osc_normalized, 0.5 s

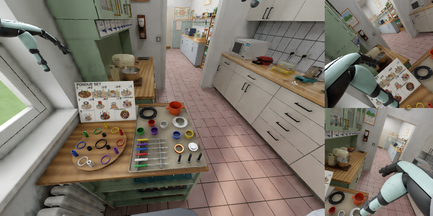R 400 -222 660, 35 42 -84, 92 -33 22, 81, tips 13 -10 103, 18 89 104, 3 90 105. L 501 280 525, 23 -21 -95, -96 13 -26, 81, tips 13 10 103, 20 -89 104, 5 -89 105. Base. Head -6 36. Camera 107 -10 621, 77 -9 -63, -11 -99 1

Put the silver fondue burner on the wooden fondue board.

[0.000, -0.017, -0.003, 0.003, 0.002, 0.000, -1.00, 0.000, 0.000, 0.000, 0.000, 0.000, 0.000, 0.000, 0.000, 0.000, -0.002, -0.018, 0.003, 0.003, 0.002, 0.000, -1.00, 0.000, 0.000, 0.000, 0.000, 0.000, 0.000, 0.000, 0.000, 0.000, 0.450, -0.315, -0.053, 0.000, 0.000]
